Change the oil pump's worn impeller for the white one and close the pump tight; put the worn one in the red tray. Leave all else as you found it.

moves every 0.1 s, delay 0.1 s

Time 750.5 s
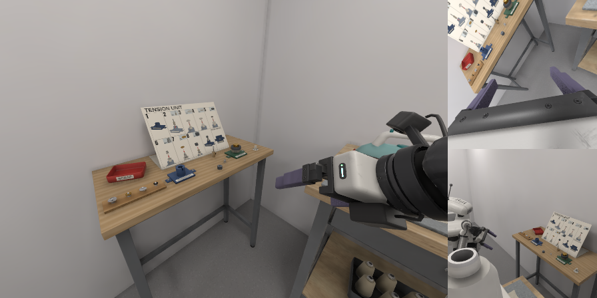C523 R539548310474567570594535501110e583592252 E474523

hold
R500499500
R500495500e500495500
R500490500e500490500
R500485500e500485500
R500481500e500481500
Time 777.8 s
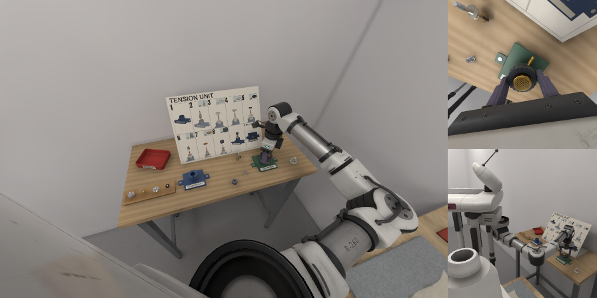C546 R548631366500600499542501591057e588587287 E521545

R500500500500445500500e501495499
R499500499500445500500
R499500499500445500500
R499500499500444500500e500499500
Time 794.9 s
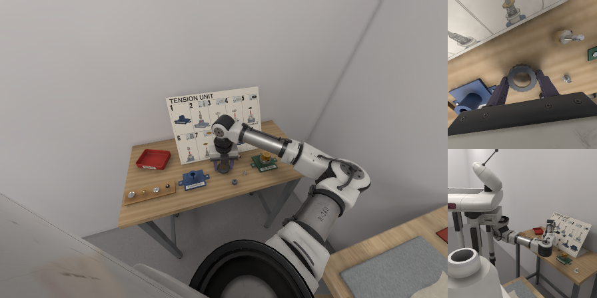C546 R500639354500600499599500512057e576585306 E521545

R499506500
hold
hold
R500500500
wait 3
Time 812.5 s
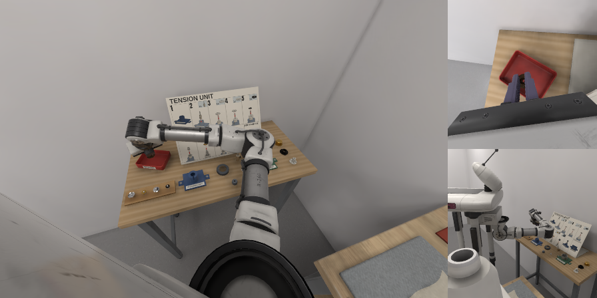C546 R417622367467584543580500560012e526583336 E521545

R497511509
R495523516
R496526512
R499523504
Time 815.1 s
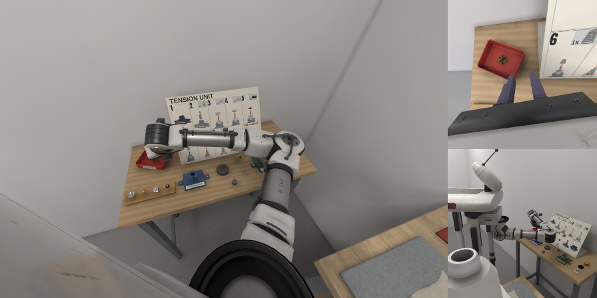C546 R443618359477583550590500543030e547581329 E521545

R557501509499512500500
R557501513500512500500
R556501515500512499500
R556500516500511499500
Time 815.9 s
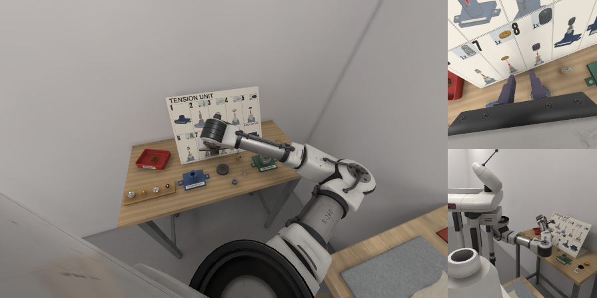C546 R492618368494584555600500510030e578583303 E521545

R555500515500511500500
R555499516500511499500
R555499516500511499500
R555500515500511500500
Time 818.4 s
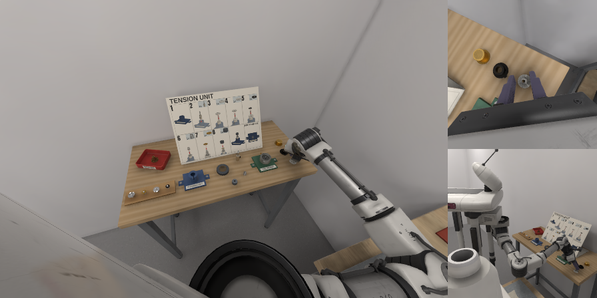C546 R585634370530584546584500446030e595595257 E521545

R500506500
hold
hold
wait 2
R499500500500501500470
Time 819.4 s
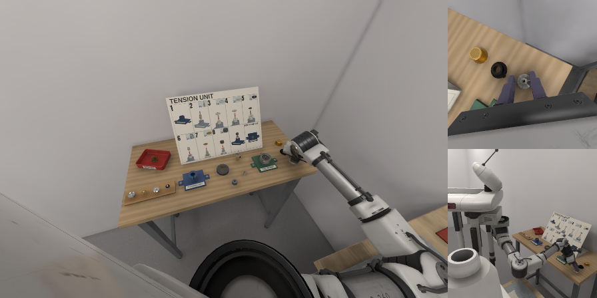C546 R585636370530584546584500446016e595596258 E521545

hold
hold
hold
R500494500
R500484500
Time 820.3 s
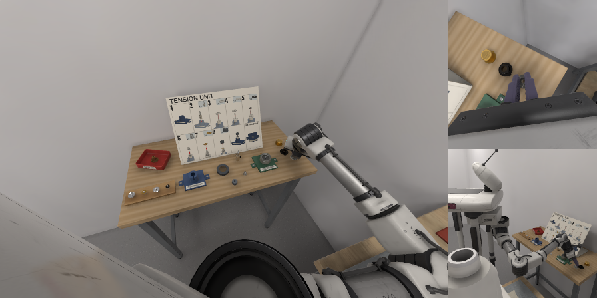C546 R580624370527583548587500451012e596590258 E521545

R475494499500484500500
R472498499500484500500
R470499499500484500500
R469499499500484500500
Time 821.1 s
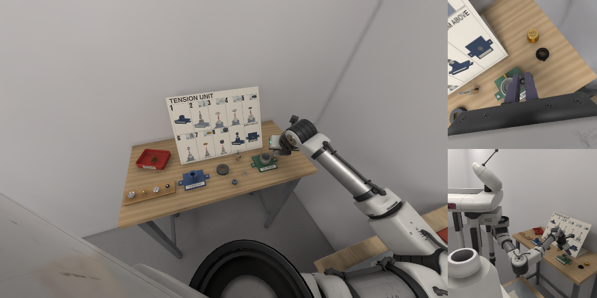C546 R557620369503584555600500494012e596589258 E521545

R476503499500487500500
R489510499
R498512499
hold
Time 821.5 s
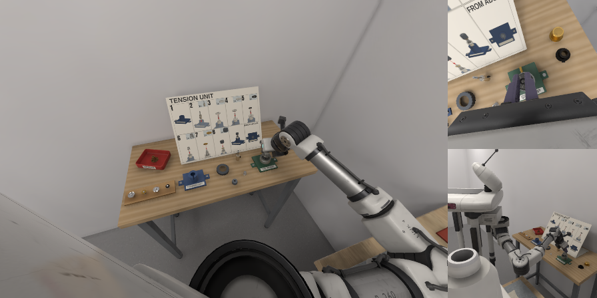C546 R548622368494584555599499512012e596591260 E521545

hold
hold
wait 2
R500501501
R501501501
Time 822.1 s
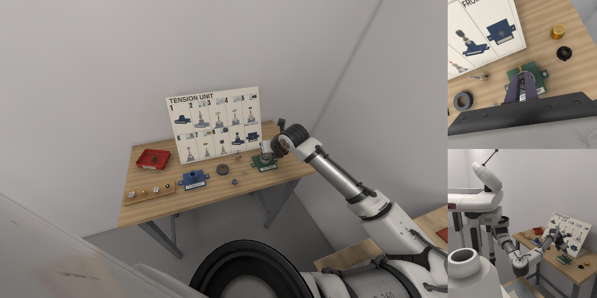C546 R548623368494584555599500512012e595592259 E521545

R501502501
R501504500
R500505500
R500505500
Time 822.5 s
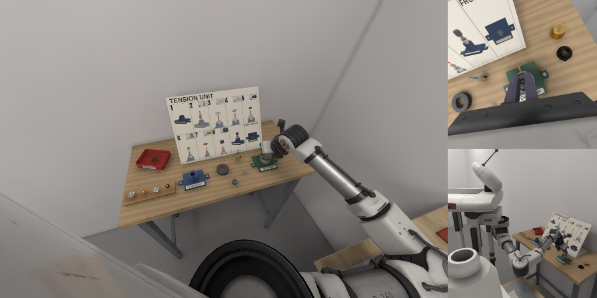C546 R548625368494584555599500512012e595593259 E521545

R500505500
R500505500
R500505500
R500506500
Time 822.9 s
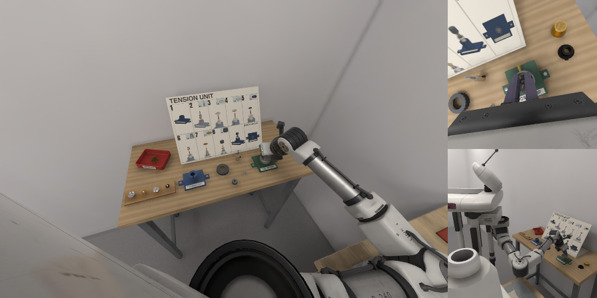C546 R548627368494584555599500512012e595594259 E521545

R500506500
R500505500
R500500500
hold
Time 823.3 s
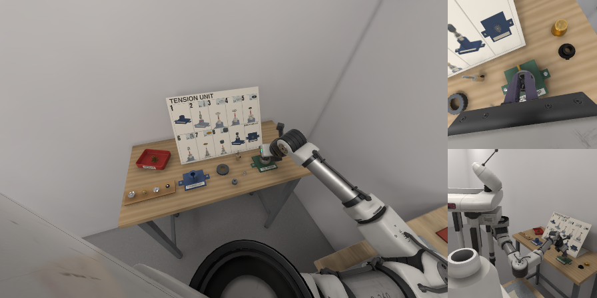C546 R548628368494583555599500512012e595595259 E521545

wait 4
R500500500500500500529
hold
hold
hold
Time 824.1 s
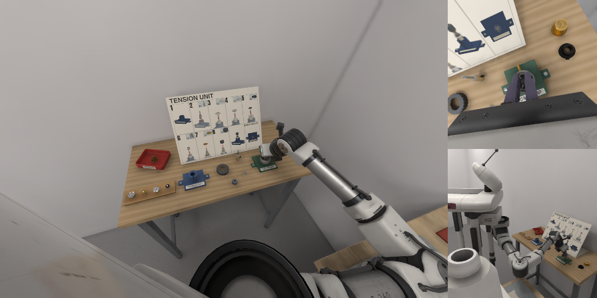C546 R548628368494584555599500512012e595595259 E521545

hold
hold
R500497500
R500489500
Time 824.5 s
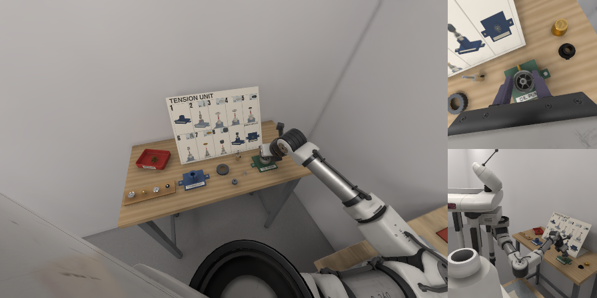C546 R548628368494584555599500512041e595595259 E521545

R507485504500502500500
R524491514500508500500
R537499523500513500500
R542503527500514500500
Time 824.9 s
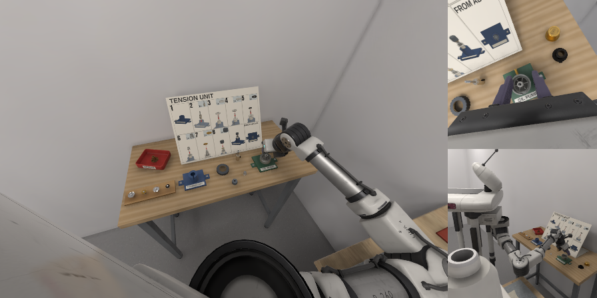C546 R555624372498584555600500504041e595592262 E521545

R542504526500514500500
R539506523500514500500
R534512519500512500500
R524520514500508500500e498504507
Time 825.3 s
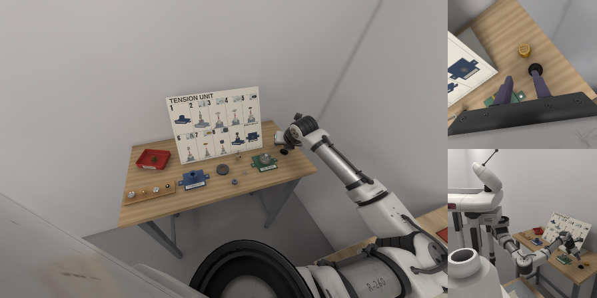C546 R572626383509584554599500483041e594593267 E521545

R514521509501505500500e498507504
R506512504
hold
R500500499500500499500
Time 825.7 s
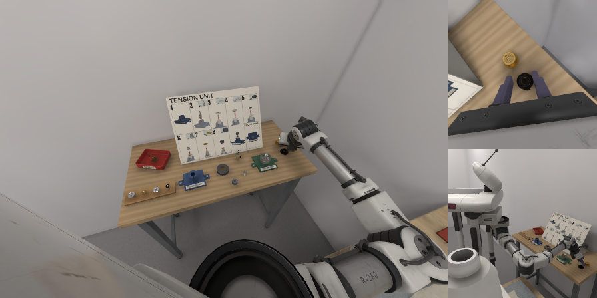C546 R577633386512584553597500477041e593595268 E521545

hold
hold
R500506500
R500512500
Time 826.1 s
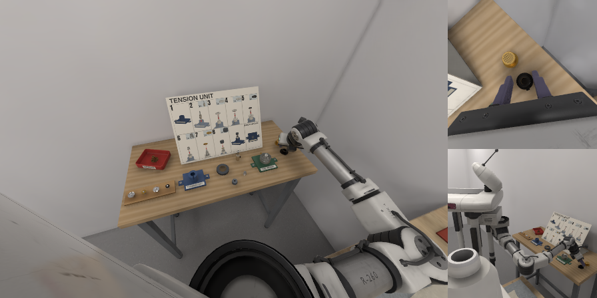C546 R577633386513584553597500477041e593595268 E521545

R500514500
R500511500
R500506500
hold
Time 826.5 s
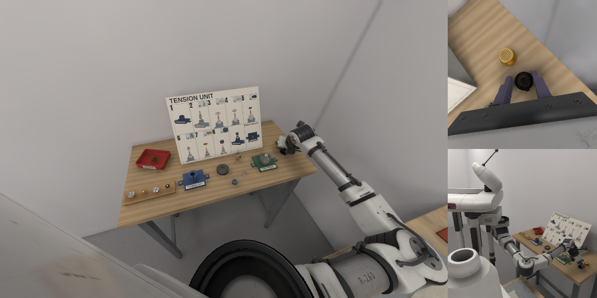C546 R577638386513584553597500477041e593597268 E521545

hold
hold
hold
R500500500500500500460
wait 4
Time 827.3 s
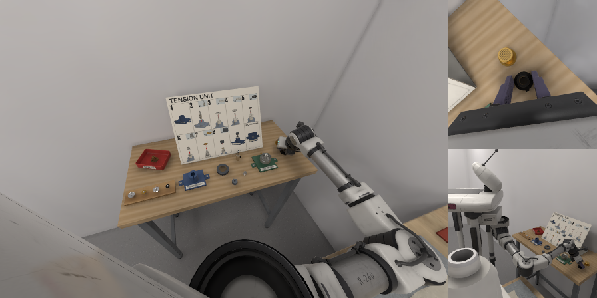C546 R577638386513584553597500477031e593598268 E521545

hold
hold
hold
R500494500
R500484500
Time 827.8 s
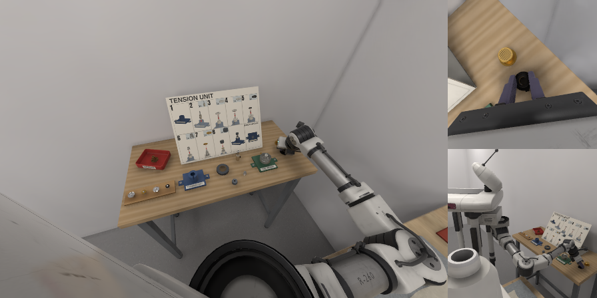C546 R577638386513584553597500477026e593597268 E521545

R496473497500499500500
R488466492500497500500
R479468487500494500500
R469480481500489500500
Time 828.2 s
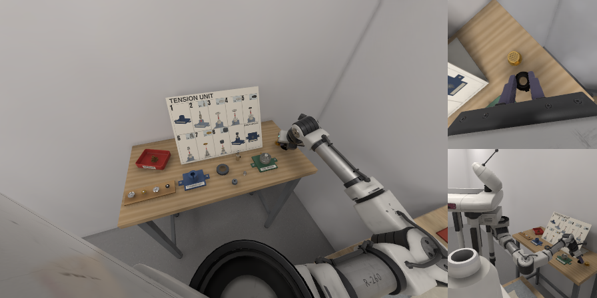C546 R572625383510583554598500482026e594591267 E521545

R463490478500487500500
R461494477499486500500e502499489
R460495476499486500500e502496490
R460496476500486501500
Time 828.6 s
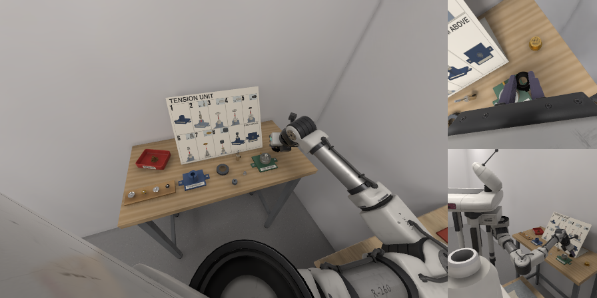C546 R558621374501584555600499499026e595591263 E521545

R469501481500490501500
R485509491
R496512498
hold
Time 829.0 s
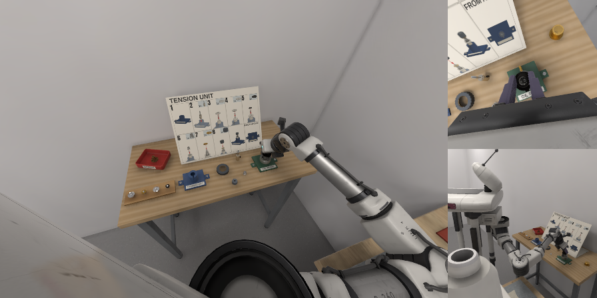C546 R548623368494584554599500511026e595592259 E521545

hold
hold
R500500500500499500500
hold
R500500500500500500500
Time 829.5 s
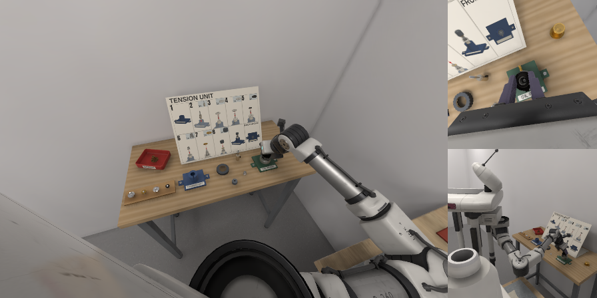C546 R548624368494584554599500512026e595593259 E521545

hold
hold
R501505500500501500500
R502510501
R501507501500501500500
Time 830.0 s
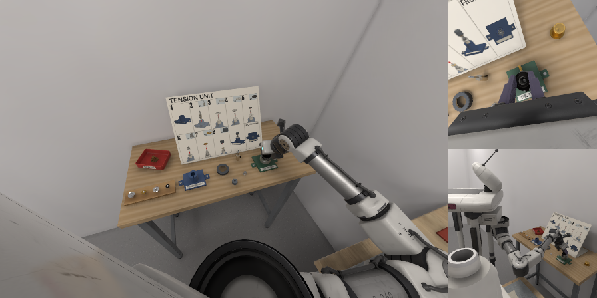C546 R548625368494584554599500511026e595594259 E521545

R500502500
hold
hold
hold
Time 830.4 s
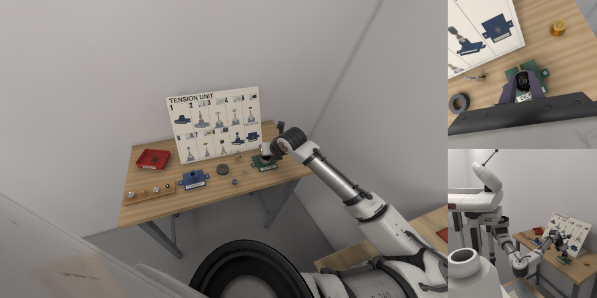C546 R548626368495584554600500510026e595595259 E521545

hold
R500500500500499500500
R500502500
R500504500
R500505500
R500505500
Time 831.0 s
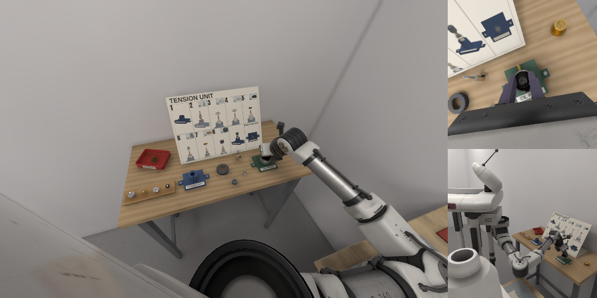C546 R548628368494584554599500511026e595595259 E521545

R500504500
hold
R500500500500500500500
hold
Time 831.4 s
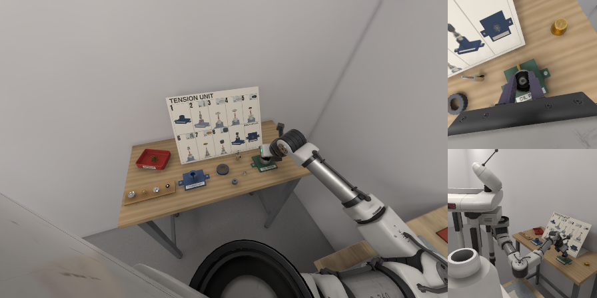C546 R548628368494583555599500511026e595596259 E521545

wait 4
R500500500500500500522
R500501500499500500500
hold
hold
R500500500
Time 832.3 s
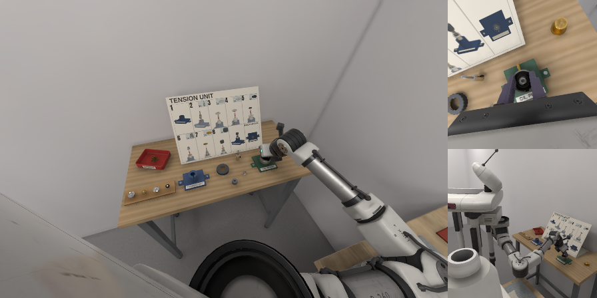C546 R548628368494584554599500511037e595596259 E521545

hold
hold
R500494500
R500485500
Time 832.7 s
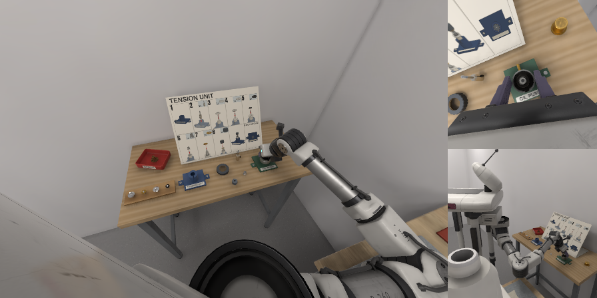C546 R548627368494584554599500511048e595595259 E521545

R509486511500503500500
R520494526500507500500
R527501535500510500500
R529502537501511500500
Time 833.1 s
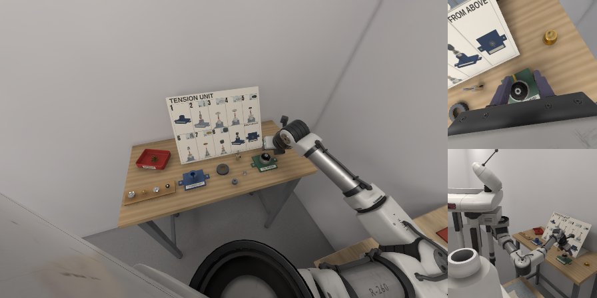C546 R554624375498584554600500504048e595593263 E521545

R529501537501511500500
R528501537500511500500e494493526
R528502536500510499500
R528504535501510499500
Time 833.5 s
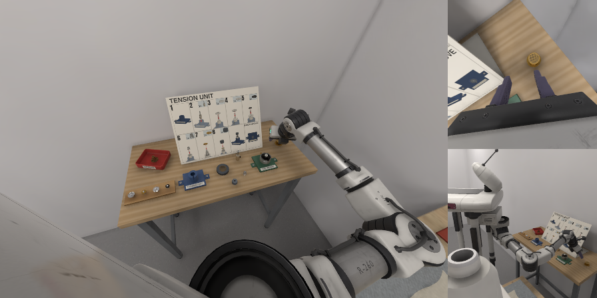C546 R566625391506584554599500488048e592591274 E521545

R522511528501509500500
R515519519501506500500
R508517510
hold
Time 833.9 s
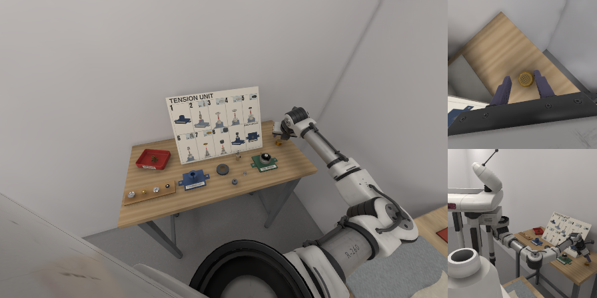C546 R574631402512584553597500477048e589592283 E521545

hold
hold
hold
R501509500
R501516500
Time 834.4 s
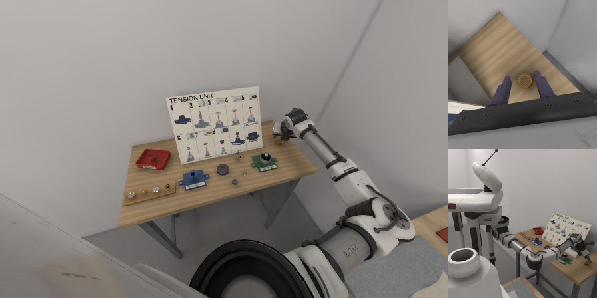C546 R574632402513583554597500477048e589594283 E521545

R501517500
R500514500
R500508500
hold
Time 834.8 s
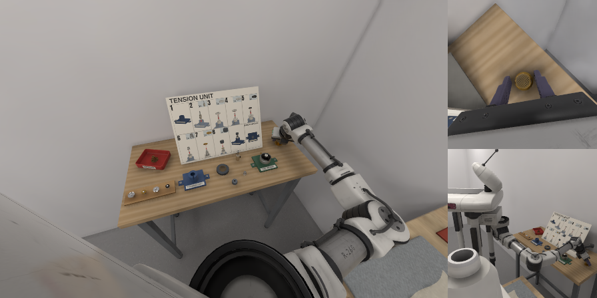C546 R575638402512584554597500477048e588597283 E521545

hold
R500500500
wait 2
R500500500500500500460
R500500500500500500460
R500500500500500500460
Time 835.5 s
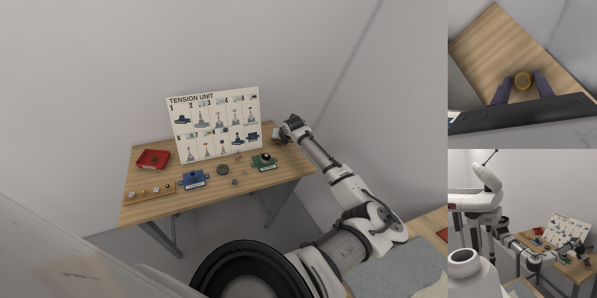C546 R575639402513583554597500477048e588597283 E521545

hold
R500500500500500500465
hold
R500494500
